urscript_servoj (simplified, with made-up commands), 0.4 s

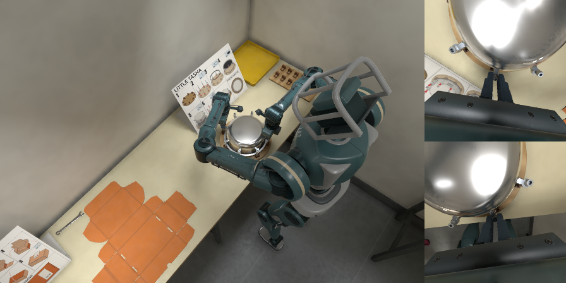R joints 66 19 -88 120 65 -97 84, 301 -18 101, 3 -2 -100, 26 -96 3, 10. L joints 82 24 -97 80 86 -81 -88, 505 104 100, -4 2 -100, -57 82 4, 10. Torso joints 474. Base. Camera -118 605 1381, 40 -27 -88, -65 -76 -6
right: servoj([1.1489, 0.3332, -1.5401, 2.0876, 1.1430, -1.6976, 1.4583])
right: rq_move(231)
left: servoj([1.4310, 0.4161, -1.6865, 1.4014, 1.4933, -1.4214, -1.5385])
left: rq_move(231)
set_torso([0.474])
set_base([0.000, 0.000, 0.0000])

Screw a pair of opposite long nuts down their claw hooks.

right: servoj([1.1061, 0.3358, -1.5032, 2.0898, 1.1132, -1.7255, 1.7181])
right: rq_move(196)
left: servoj([1.4265, 0.4175, -1.6782, 1.3967, 1.4958, -1.4255, -1.8245])
left: rq_move(196)
set_base([0.000, 0.000, 0.0003])
